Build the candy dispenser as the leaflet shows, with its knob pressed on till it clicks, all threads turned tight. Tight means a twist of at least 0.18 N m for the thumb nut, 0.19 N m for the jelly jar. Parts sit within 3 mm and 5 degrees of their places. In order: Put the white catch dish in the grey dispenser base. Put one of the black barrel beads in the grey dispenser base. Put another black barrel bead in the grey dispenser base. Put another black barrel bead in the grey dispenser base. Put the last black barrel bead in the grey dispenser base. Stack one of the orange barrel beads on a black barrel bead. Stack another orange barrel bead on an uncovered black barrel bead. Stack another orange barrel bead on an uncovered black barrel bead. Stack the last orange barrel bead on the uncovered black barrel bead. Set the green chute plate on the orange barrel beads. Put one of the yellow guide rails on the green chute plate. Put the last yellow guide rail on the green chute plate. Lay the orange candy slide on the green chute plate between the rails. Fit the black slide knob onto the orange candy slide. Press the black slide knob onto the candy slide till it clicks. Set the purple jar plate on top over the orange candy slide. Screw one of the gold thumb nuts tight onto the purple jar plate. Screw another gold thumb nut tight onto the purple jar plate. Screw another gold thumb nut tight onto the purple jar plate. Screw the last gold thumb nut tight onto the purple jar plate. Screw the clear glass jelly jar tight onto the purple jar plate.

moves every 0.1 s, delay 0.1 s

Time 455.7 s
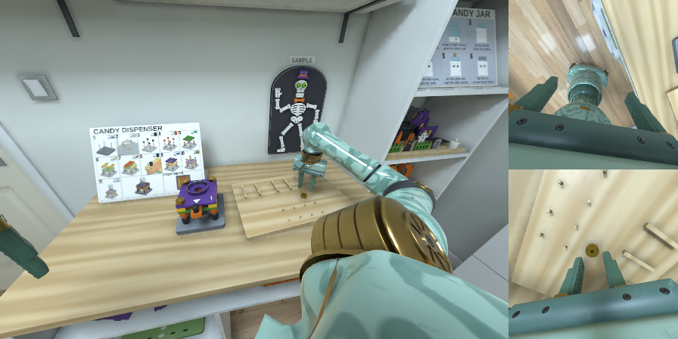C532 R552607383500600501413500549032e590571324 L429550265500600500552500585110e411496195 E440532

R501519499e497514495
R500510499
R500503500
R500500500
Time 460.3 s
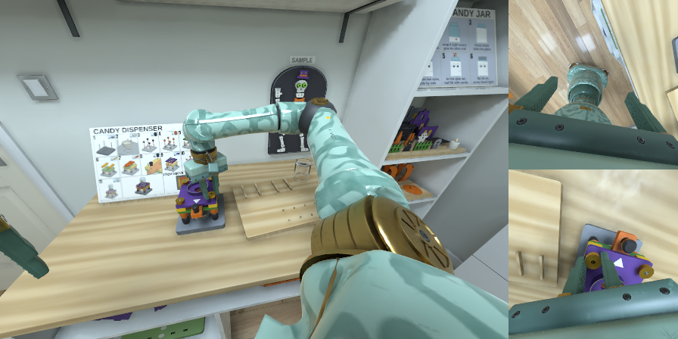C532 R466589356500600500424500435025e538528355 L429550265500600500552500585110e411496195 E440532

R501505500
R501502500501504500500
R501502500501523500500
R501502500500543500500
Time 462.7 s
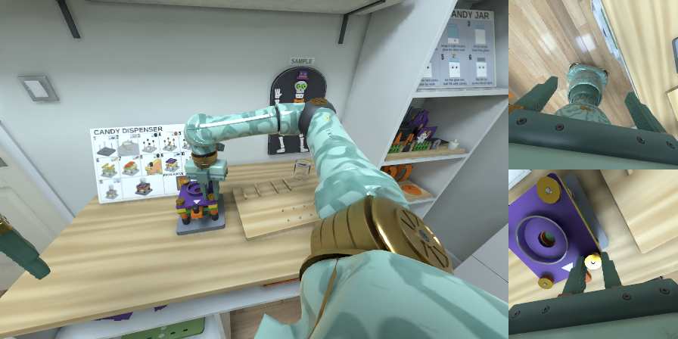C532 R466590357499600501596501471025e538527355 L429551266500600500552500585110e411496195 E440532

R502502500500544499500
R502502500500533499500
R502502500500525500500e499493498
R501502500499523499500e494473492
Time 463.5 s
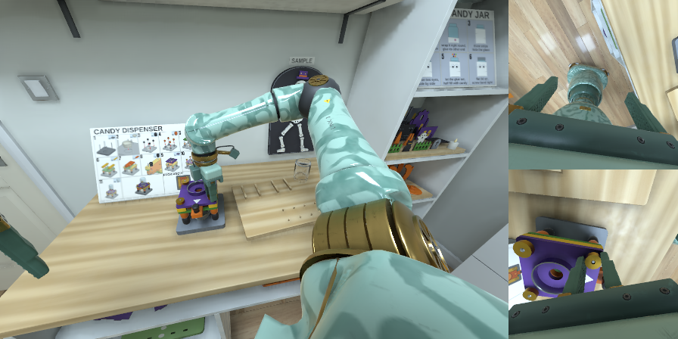C532 R466590356499600500556500417025e536515352 L429550265500600500552500585110e411496195 E440532

hold
R501501501500497500510
R501502501500490500507
R501501500500471500500e505521507
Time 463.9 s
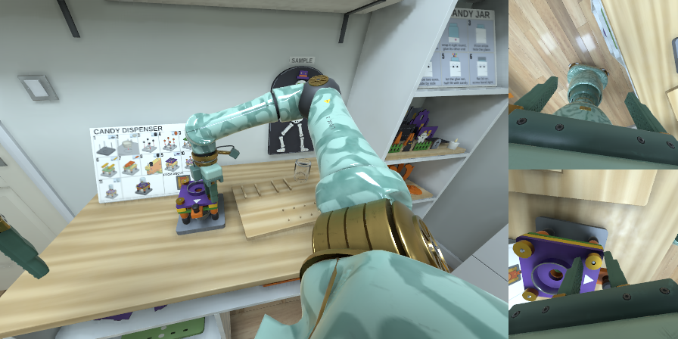C532 R466590356499600499561500420032e536516352 L429550265500600500552500585110e411496195 E440532

R500499499500453500500e506533510
R501499500500445500500e505530508
R501499501500443500500
R501499500500443500500
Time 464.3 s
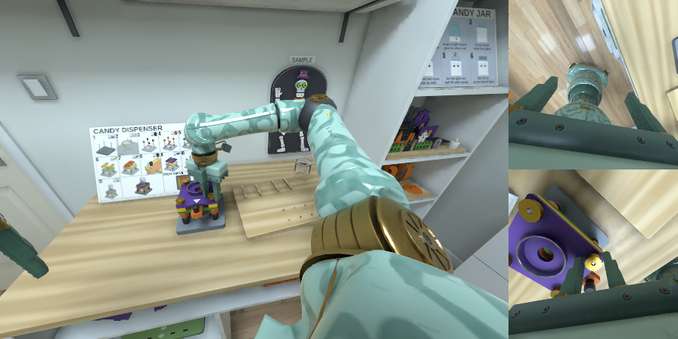C532 R467590357500600500598500480032e538526355 L429549265500600500552500585110e411495195 E440532

R500499499500442501500
R500500500500442501500
R500500500500441500500
R500500500500442500500
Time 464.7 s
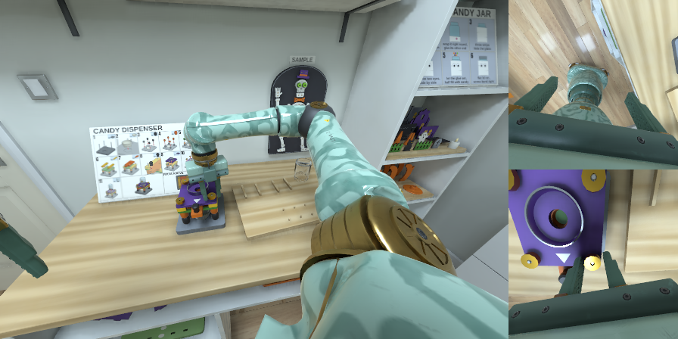C532 R467590357501600500581499559032e538530356 L429549265500600500552500585110e411495195 E440532

R500500500500442500500
R500500500500442501500
R500499500500442501500e500503500
R500499499500442500500
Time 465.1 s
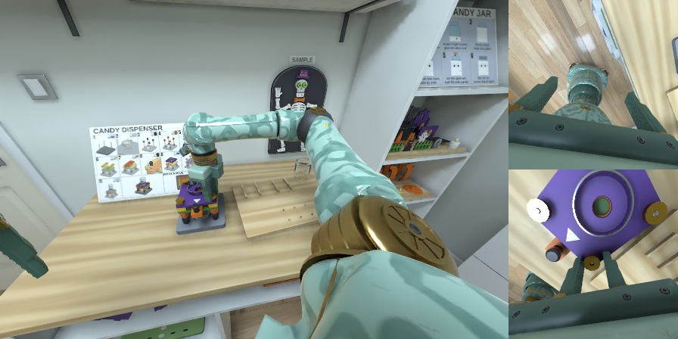C532 R466590357500600501500499600032e538534356 L429550266500600500552500585110e411496195 E440532

R500499499500442500500
R500501499500442500500
R500500500500443501500
R500499500500442501500
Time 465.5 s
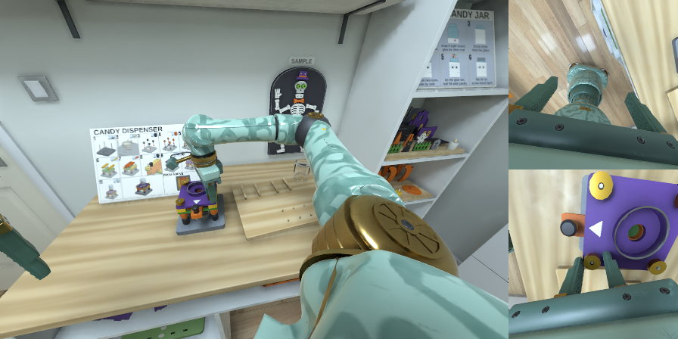C532 R466591357500600501434499575032e538537357 L429551266500600500552500585110e411496195 E440532

R500499499500442501500
R500500499500441500500
R500500499501442500500e501504501
R500499499500442501500
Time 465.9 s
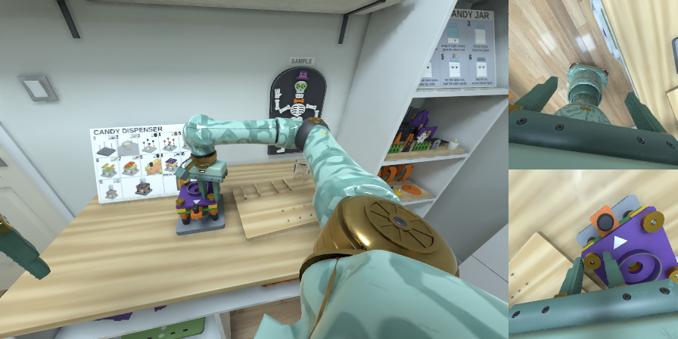C532 R466590357500600501400500502032e538539357 L429550265500600500552500585110e411496195 E440532

R500499499500442501500
R500498499500442501500
R501500499500442500500
R501500500500442500500e500504500
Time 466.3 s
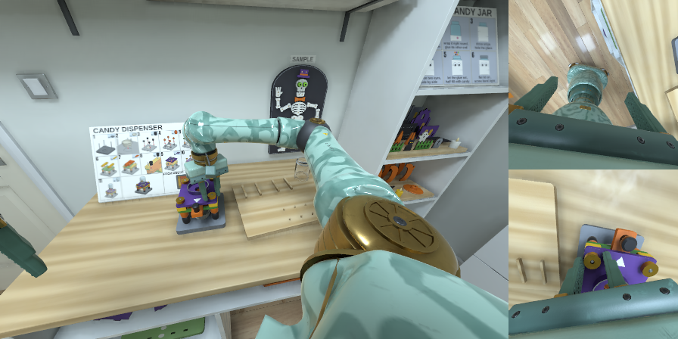C532 R466589356499600501432500427032e538540357 L429549265500600500552500585110e412495195 E440532

R500500500500446501484
R500499499500462501500
R501500499500482500500
R501500499500497500500
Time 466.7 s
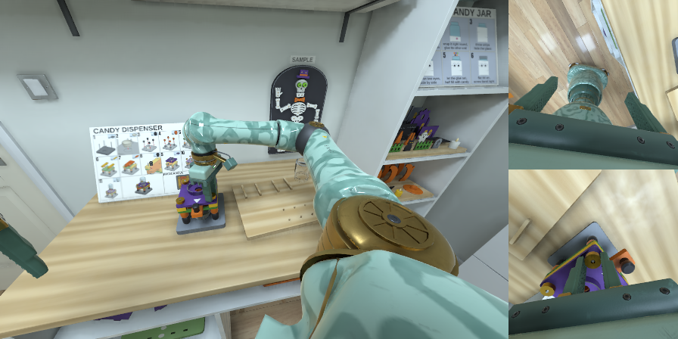C532 R466589357499600500480500402024e538542357 L429549265500600500552500585110e412495195 E440532

R501500499500507500500
R501500500500526500500
R501500500500545499500
R501500500500555499500
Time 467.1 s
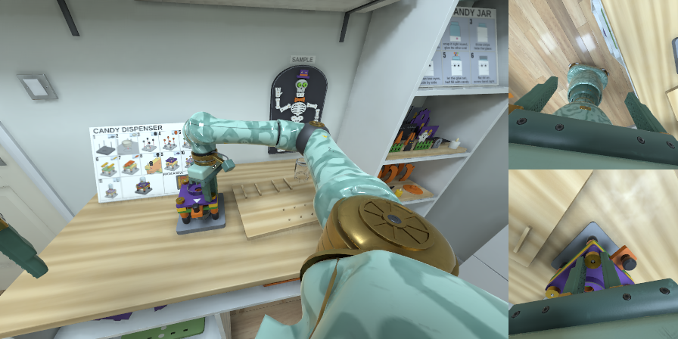C532 R466589357499600501449500414024e539541357 L429549265500600500552500585110e412495195 E440532

R501500500500557499500
R500500499500557500500e500490499
R500500499500557500500
R500500499500558500500
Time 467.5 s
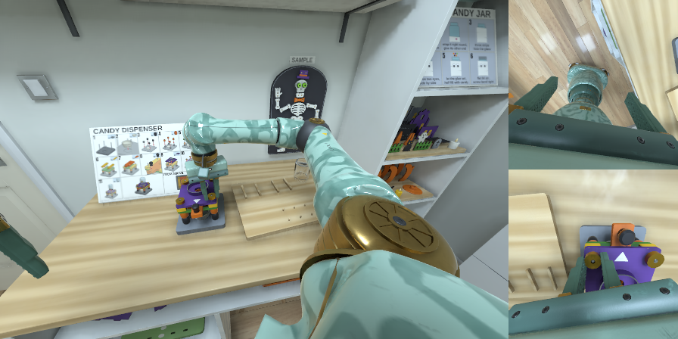C532 R466591357499600502402499479024e538539357 L429550266500600500552500585110e411496195 E440532

R500500499500557499500
R500500500500557499490
R500500500500557500500
R500500500500557500500
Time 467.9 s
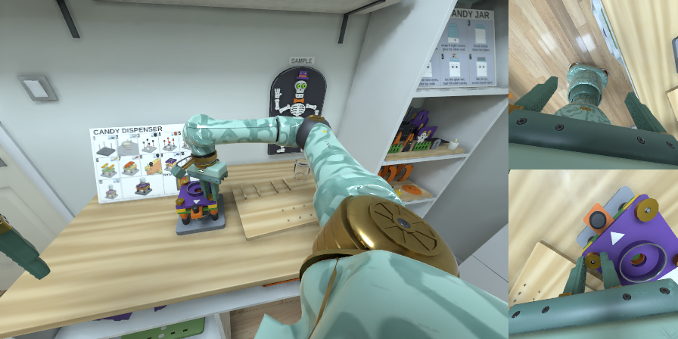C532 R466590357500600502418499557023e538537357 L429550266500600500552500585110e411496195 E440532

R500500501500557500500
R499500501500557500500
R499500501500557499500
R499500501500557499500e499491500
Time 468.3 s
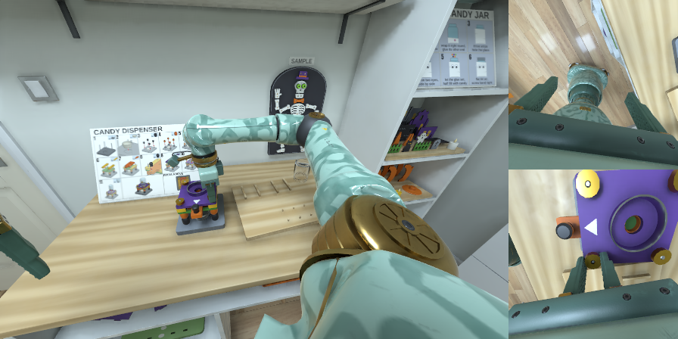C532 R466591357501600501485499599023e538535357 L429550266500600500552500585110e411496195 E440532

R500500501500558500500
R500500501500558500500
R500500501500557500500
R500500502500557500500
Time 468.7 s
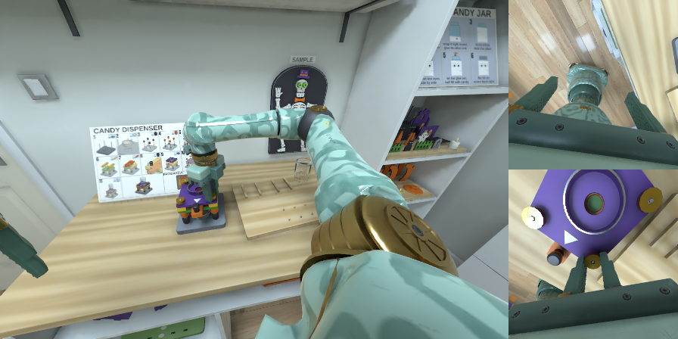C532 R467589356501600500562499578023e538531356 L429549265500600501552500585110e411495195 E440532

R500500502500557500500
R500500502500557500500e500491498
R500500502500558500500
R500500502500557499500
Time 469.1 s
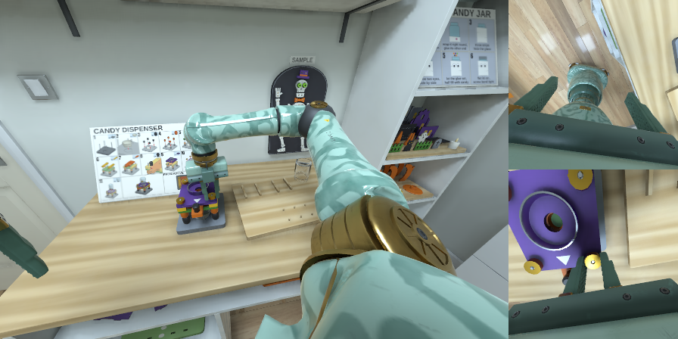C532 R467590356500600500600500509023e538528356 L429550265500600500552500585110e411496195 E440532

R500500501500558499500
R500500501501557499500
R501500501501553499500
R501500501501535499500
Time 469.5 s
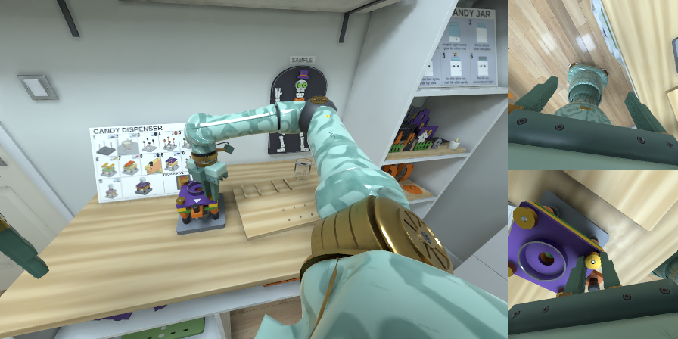C532 R466590356499600500575500434023e538526355 L429550265500600500552500585110e411496195 E440532

R501500501500514500500
hold
hold
R501500501500496499510
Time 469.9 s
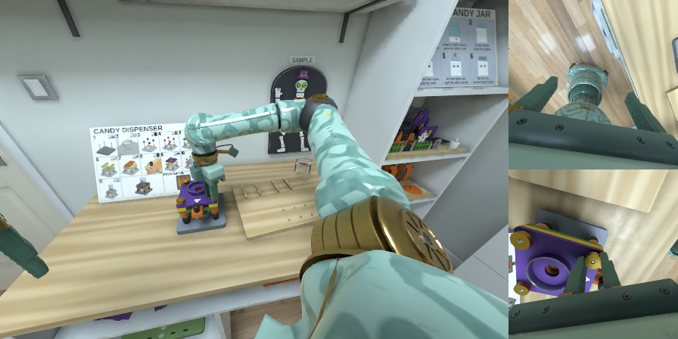C532 R466590356499600500567500425023e538525355 L429550265500600500552500585110e411496195 E440532

R501500501500490500509
R501499500500473500500
R501499499500457500500e500504501
R500499499500448500500
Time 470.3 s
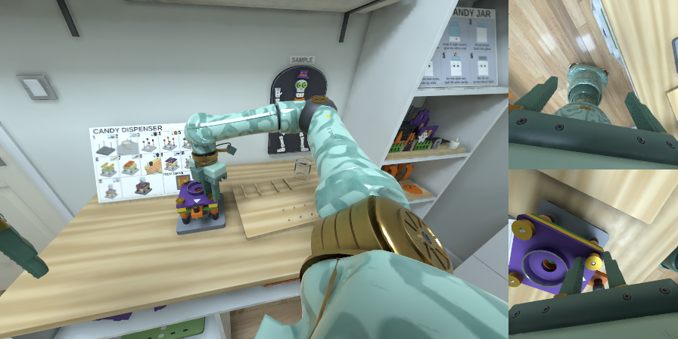C532 R467590357500600500588500453032e538526355 L429550265500600500552500585110e411496195 E440532

R500499500500446501500
R501500500500446501500
R501500500500447500500
R500500500500447500500
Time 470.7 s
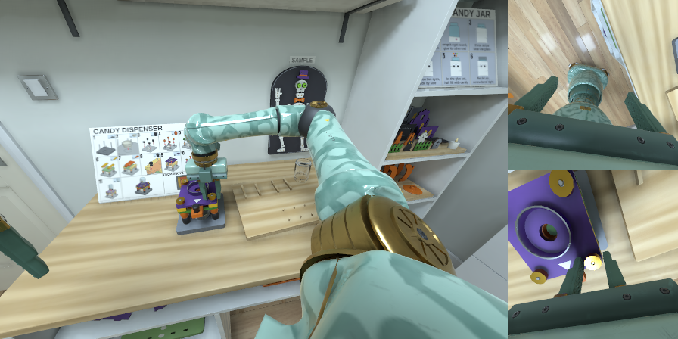C532 R467590357500600500596500527032e538530356 L429550265500600500552500585110e411496195 E440532

R500500500500446500500e499504500
R500499500500446500500
R500499500500446501500
R500499500500446501500
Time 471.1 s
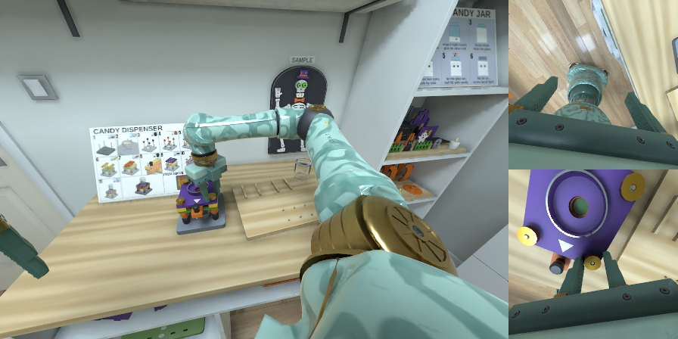C532 R467590357501600500550499587032e538532356 L429550265500600500552500585110e411496195 E440532

R500500500500447500500
R500500499500446500500
R500500499500446500500e500502500
R500499500500447501500
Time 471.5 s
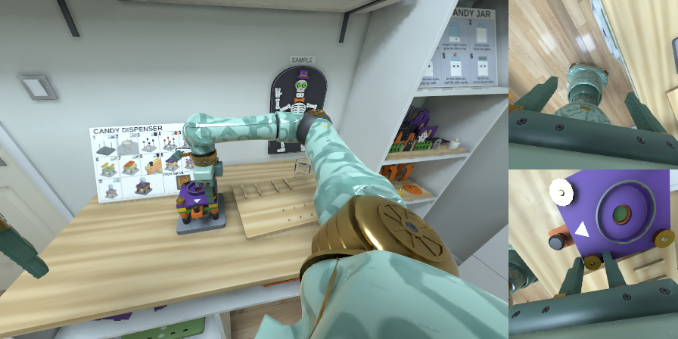C532 R466591357501600501475499597032e538535356 L429550265500600500552500585110e411496195 E440532

R500499500500447501500
R501501500500446500500
R500500500501447500500
R500499499500447501500
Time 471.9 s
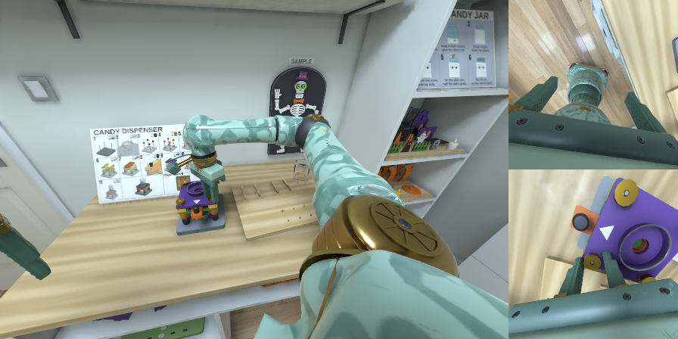C532 R466591357500600502415500553032e538538357 L429551266500600500552500585110e411496195 E440532

R500499499500447501500
R500500499500446500500
R500500499500446500500
R500499499500447501500
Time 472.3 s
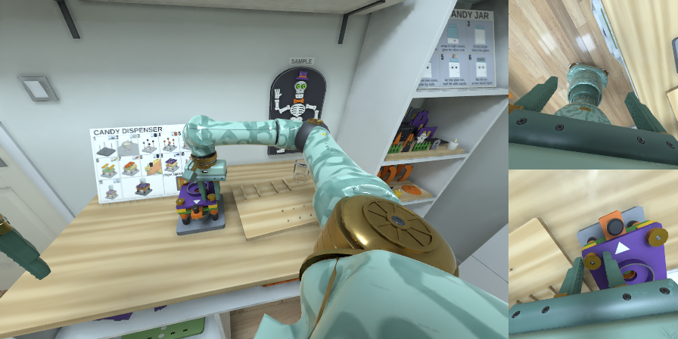C532 R466591357500600501405500470032e538541357 L428551266500600500552500585110e411496195 E440532

R500499499500450501483e501503501
R500500499500465500500
R500500499500483500500
R500500500500497501500
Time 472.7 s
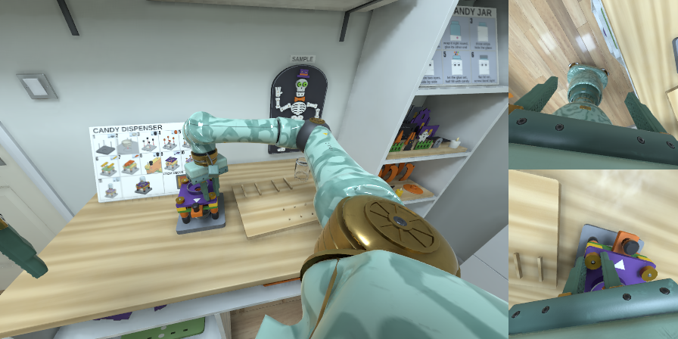C532 R467589356499600501425500433024e539539357 L429549265500600500552500585110e412495194 E440532

R500500500500507501500
R500500500500527500500
R500500500500546500500
R500500500500556500500
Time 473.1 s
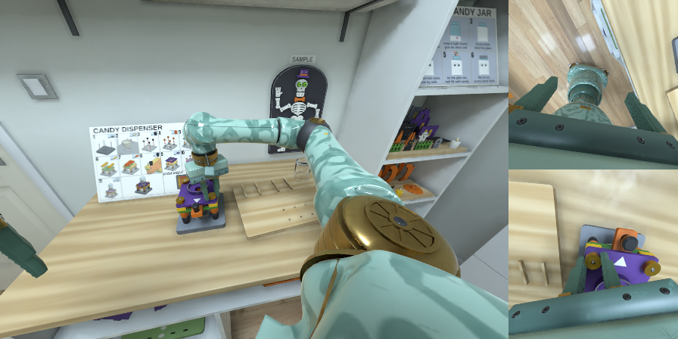C532 R467589357499600501407500462024e539539357 L429549265500600500552500585110e412495195 E440532

R500500500500558500500
R500500500500559499500e499490499
R500500500500558499500
R500500500500558500500
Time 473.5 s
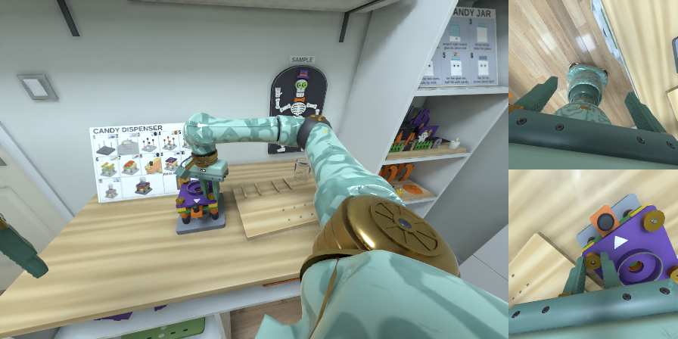C532 R466591357500600502410499543024e538537357 L429550266500600500552500585110e411496195 E440532

R500500500500558500500
R500500501500558499500
R500500501500558499500
R500500501500558500500
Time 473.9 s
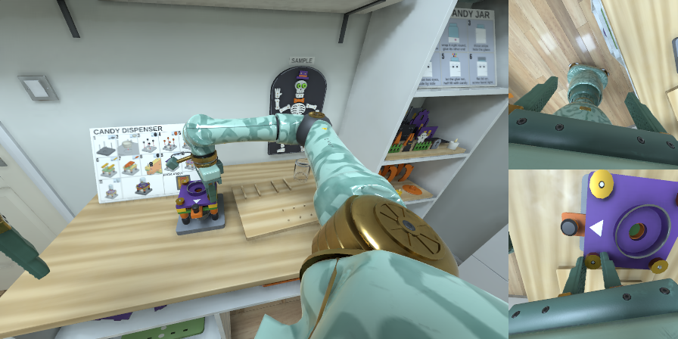C532 R466590357501600501470499596024e538535357 L429550265500600500552500585110e411496195 E440532

R500500501500558500500
R500500501500558500500
R500500501500557500500e500491499 Le500501500
R500500501501558500500
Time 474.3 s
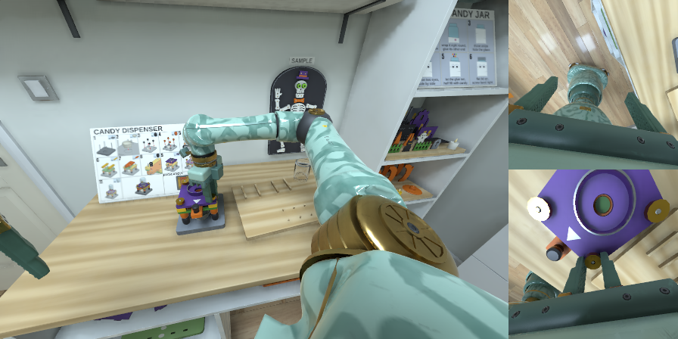C532 R466590357501600500550499587024e538532356 L429550265500600500552500585110e411496195 E440532

R500500501501558500500
R501500501500557500500
R501500501500558500500
R501500501500559499500
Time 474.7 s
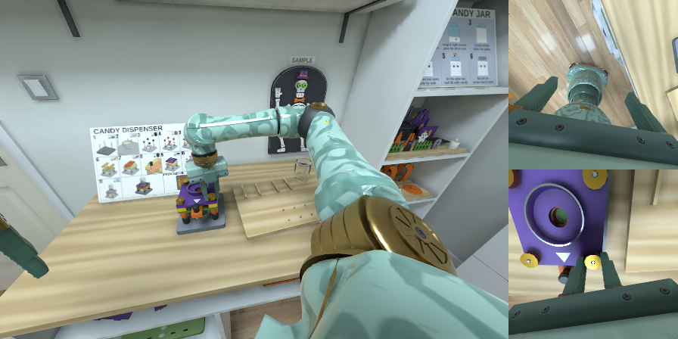C532 R467590356500600500599500512024e538529356 L429550265500600500552500585110e411496195 E440532

R501500501500559499500
R501500501500558499500e499490498
R501500501501553499500
R501500501501535499500
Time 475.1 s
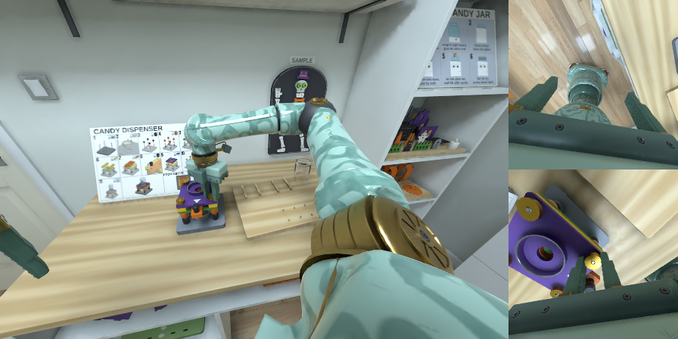C532 R466591357500600500583500445024e538526355 L429550265500600500552500585110e411496195 E440532

R501500501500514500500
hold
R501500501500500500500
R501500501500499499510
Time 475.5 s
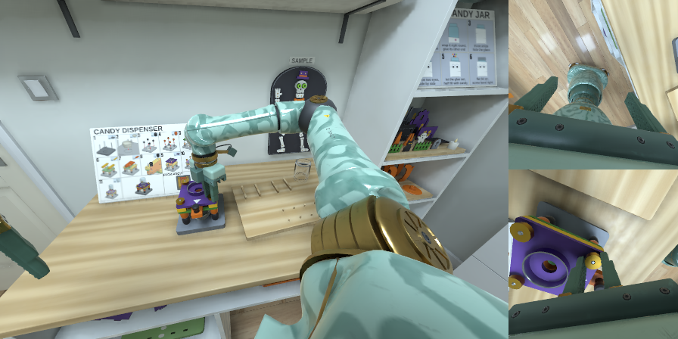C532 R466591357499600500575500434024e538526355 L429550265500600500552500585110e411496195 E440532

R501500501500496499508
R501500500500490500500
R501499499500474501500
R501499499500457500500
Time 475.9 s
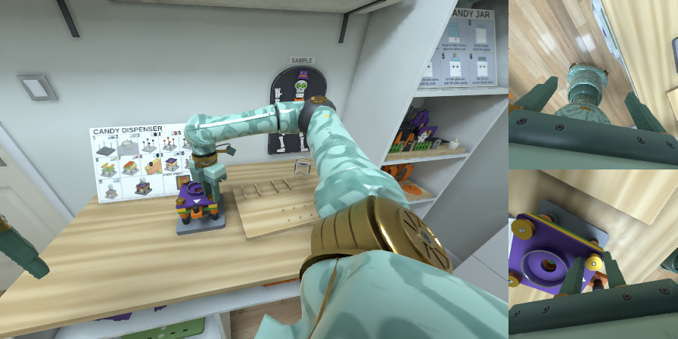C532 R466591357500600500586500448032e538527355 L429550265500600500552500585110e411496195 E440532

R500499499500448500500
R500500500500447500500
R501500500500447501500
R501499500500446501500
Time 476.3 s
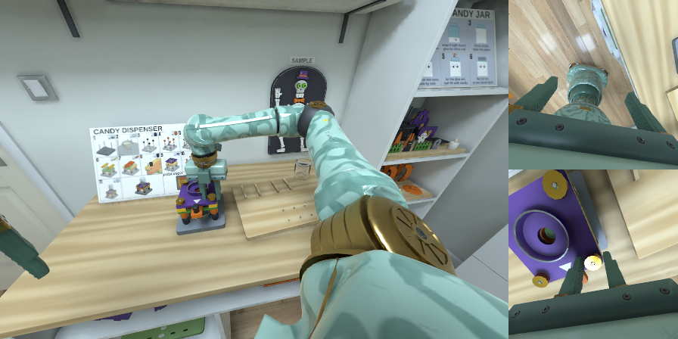C532 R467591357500600500598500521032e538530356 L429550265500600500552500585110e411496195 E440532

R500499500500446500500e499504502
R500500500500447500500
R500500500500446500500
R501500500500446500500
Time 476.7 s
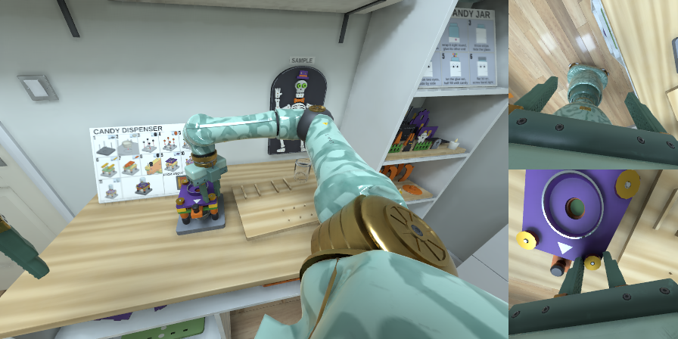C532 R467591357501600500556499583032e538532356 L429550265500600500552500585110e411496195 E440532

R500499500500446500500
R500499499500447501500e500503501
R500500499500447501500
R500500500500447500500
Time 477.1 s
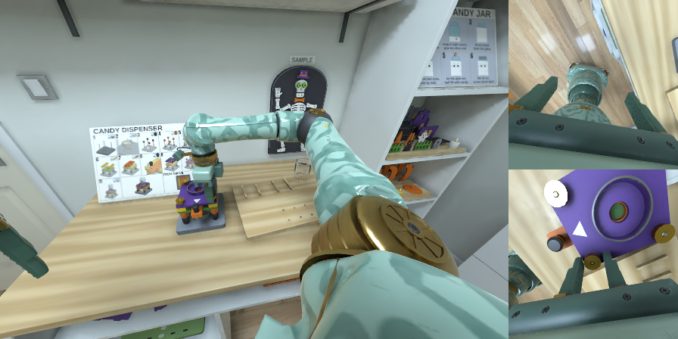C532 R467589357500600501483499598032e539533356 L429549265500600500552500585110e412495195 E440532

R500499500500446500500
R500499499500446500500
R500500499500446501500
R500500499500447501500e501504500
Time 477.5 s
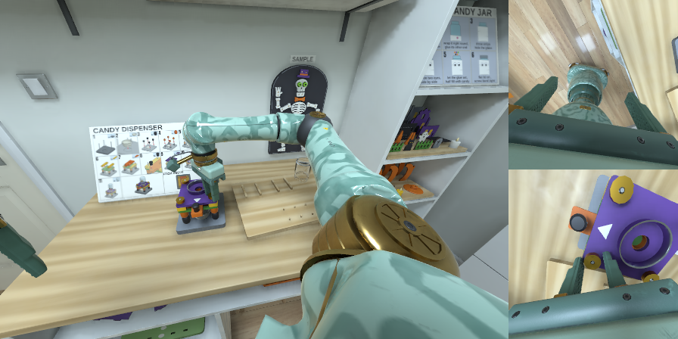C532 R467589357500600501419499558032e539536357 L429549265500600500552500585110e412495195 E440532

R500500500500447501500
R500499499500446500500
R500500499501446500500
R499499499500446501500
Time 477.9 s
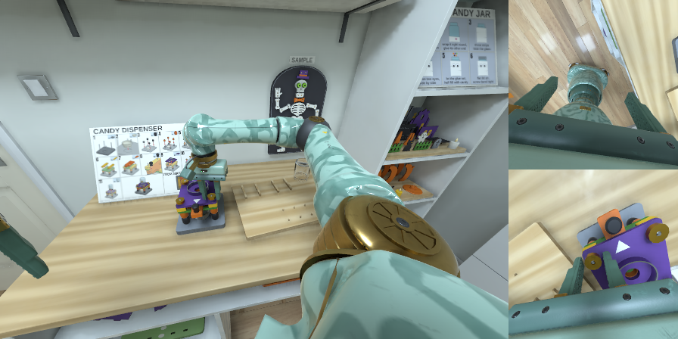C532 R466590357500600501401500486032e538539357 L429550265500600500552500585110e411496195 E440532

R500499500500446501500
R501500500500450501483e501503500
R501500499500466500500
R500499499500484500500
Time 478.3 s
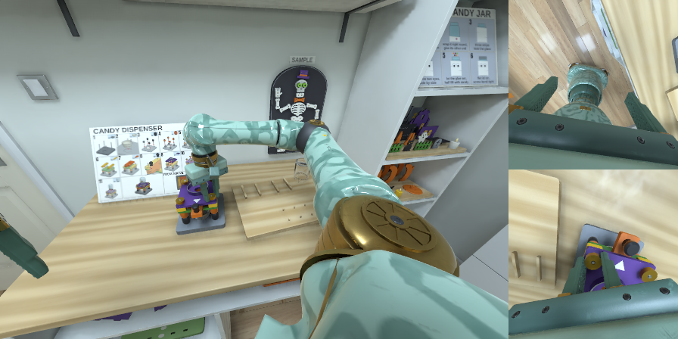C532 R466590357499600501433500426025e538540357 L429550265500600500552500585110e411495195 E440532

R500499499500497500500
R500499499500506500500
R500499499500525500500
R500499500500543500500
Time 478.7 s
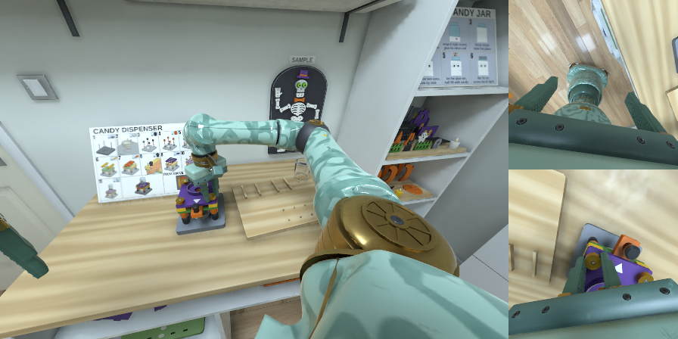C532 R466590357499600501424500436025e538540357 L429550265500600500552500585110e411496195 E440532

R500499500500552500500
R500499500500554500500
R500499500500555499500
R500499500500554499500
